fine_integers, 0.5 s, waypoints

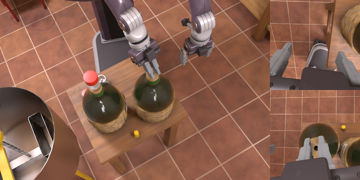R 580 107 346, 43 24 -87, 49 -87 0, 16. L 498 293 255, 0 0 -100, 17 -99 0, 94. Base. Camera 1042 23 1219, -42 1 -91, 17 98 -7
58019,10710,34590,-28246,-7467,-7447,1580,49758,29322,25546,-31289,-2654,53,9400,0,0,0

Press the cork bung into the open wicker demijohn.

58006,10685,32664,-28235,-7538,-7424,1580,49746,29257,25542,-31286,-2654,54,9400,2,1,0
